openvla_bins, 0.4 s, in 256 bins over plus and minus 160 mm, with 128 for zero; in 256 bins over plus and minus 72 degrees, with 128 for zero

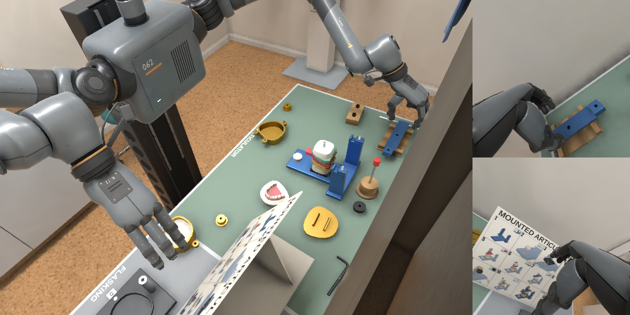R -138 117 535, 13 65 75, 68 49 -54, 96, tips 17 -13 122, 29 106 123, 6 107 125, -18 107 121. L 497 -112 920, 16 66 73, -79 -36 49, 50, tips 17 -13 124, 27 -80 124, 6 -80 124, -13 -40 67. Base. Camera 766, -14 -65 -75

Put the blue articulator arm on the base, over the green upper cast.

128 128 128 128 128 128 255 128 128 128 128 128 128 128 128 128 128 128 128 129 132 133 128 128 128 133 128 128 128 128 128 128 128 128 128 128 128 128 128 128 128
